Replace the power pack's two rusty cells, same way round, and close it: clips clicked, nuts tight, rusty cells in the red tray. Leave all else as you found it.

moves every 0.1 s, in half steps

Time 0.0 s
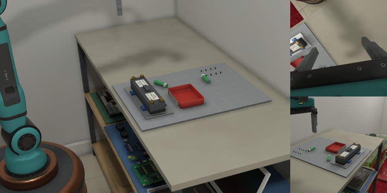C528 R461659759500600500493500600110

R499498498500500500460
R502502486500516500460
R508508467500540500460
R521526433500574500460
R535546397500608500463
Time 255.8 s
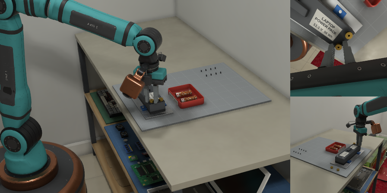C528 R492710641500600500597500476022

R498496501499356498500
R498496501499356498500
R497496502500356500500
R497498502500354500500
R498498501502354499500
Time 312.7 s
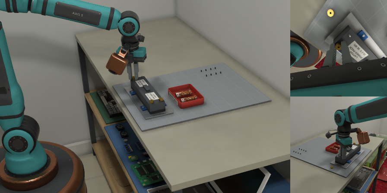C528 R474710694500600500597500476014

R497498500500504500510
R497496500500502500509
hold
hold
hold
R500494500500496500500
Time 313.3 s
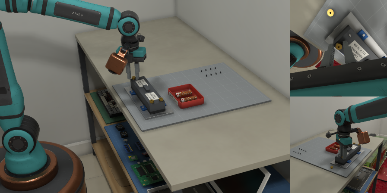C528 R474710694500600500597500475023

R498488501500486500500
R498478501500456500500
R500470503500416500500
R501470512500382500500
R503478525500360500500
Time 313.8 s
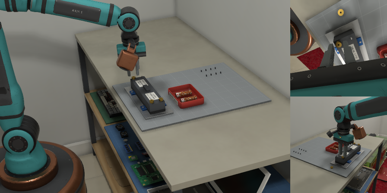C528 R474706695500600500598500521023

R506492543500352500500
R510506562499348498500
R511522571502348499500
R512540572502348499500
R508556560502348499500
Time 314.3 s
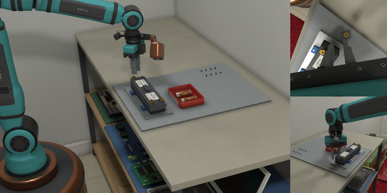C528 R476709707500600500530500595023

R505566545502348499500
R502564528502350499500
R499554513502350499500
R498540504502370499500
R498528501502398499500
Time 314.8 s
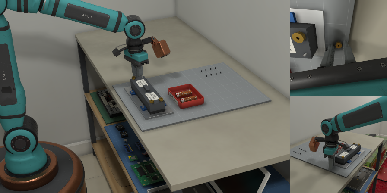C528 R477721711500600500435500576023

R499516498500436500500
R499508498500466500500
hold
hold
hold
hold
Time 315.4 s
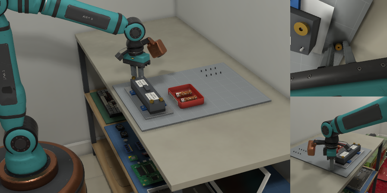C528 R477723711500600500421500561023

R498498501500500500477
hold
hold
hold
hold
R499492498500492500500
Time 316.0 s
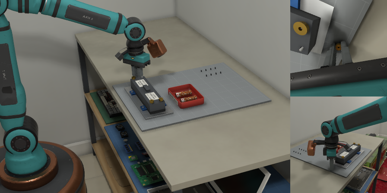C528 R477723711500600500421500561014

R499486498500478500500
R499476498500444500500
R499466498500410500500
R501454494500384500500
R504444488500370500500
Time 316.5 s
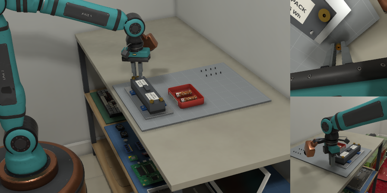C528 R477717711500600500401500515014

R507438475501366502500
R512440465501364502500
R516446454500364500500
R519458447500366500500
R519472447500366500500
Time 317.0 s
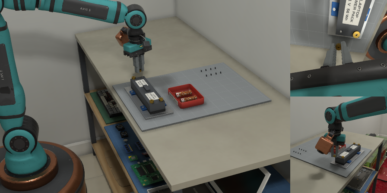C528 R480707703500600501430501429014

R517488451498372501500
R512500462497394500500
R508506473499424498500
R504506485499456498500
hold
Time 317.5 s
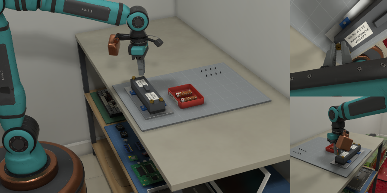C528 R482707697500600500483500401014

hold
hold
hold
R497502500
R497506500500498500500
R497512500
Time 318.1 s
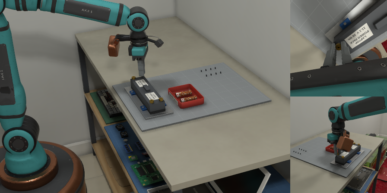C528 R482708697500600500485500401014

R497514500500506500500
R497510500500544500500
R497506500500588500500
R497500500500624500500
R497500500500640500500
